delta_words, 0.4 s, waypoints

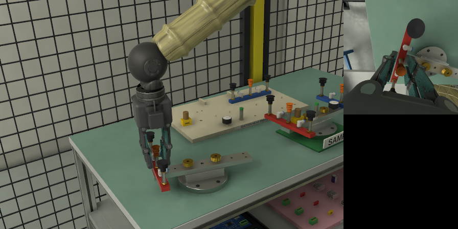R -68 476 834, 0 100 0, 97 0 24, 29. Base. Camera 570, -3 41 91, 100 7 0

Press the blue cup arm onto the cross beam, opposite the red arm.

R right 10 up 70 away 20 ccw 5 open 3 B500500500
